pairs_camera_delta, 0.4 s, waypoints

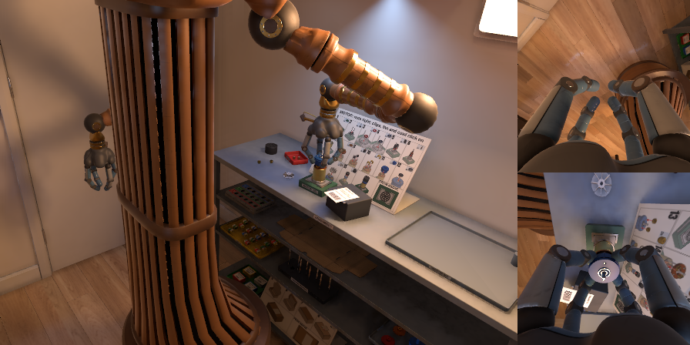R 243 -48 1581, -6 89 45, 100 3 6, 44, tips 0 -32 178, 33 0 178, 0 31 178, -31 0 178. L -675 53 1766, -6 89 45, 63 -32 71, 30, tips 0 25 179, 24 0 179, 0 -25 179, -25 0 179. Base. Camera 1589, 5 -89 -45

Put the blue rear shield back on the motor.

R: position x=+0 y=+3 z=+1 rotation rx=+0.1 ry=+0.0 rz=+0.0 grip=-13 thumb thumb_x=+0 thumb_y=+1 thumb_z=+0 index index_x=-1 index_y=+0 index_z=+0 middle middle_x=+0 middle_y=-1 middle_z=+0 ring ring_x=+1 ring_y=+0 ring_z=+0 | L: position x=+0 y=+0 z=+0 grip=+1 thumb thumb_x=+0 thumb_y=+0 thumb_z=+1 index index_x=+0 index_y=+0 index_z=+0 middle middle_x=+0 middle_y=+0 middle_z=+0 ring ring_x=+0 ring_y=+0 ring_z=+0
